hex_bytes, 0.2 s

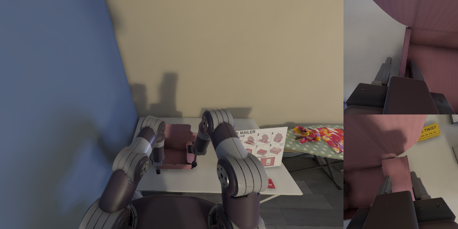R 149 765 444, 1 88 48, 100 0 -2, 48. L -108 844 446, -12 82 57, 99 16 -2, 46. Base. Camera 1653, 0 69 73, 100 0 0

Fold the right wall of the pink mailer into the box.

7BB7488897F48087F15268007FC803800800800840800800800
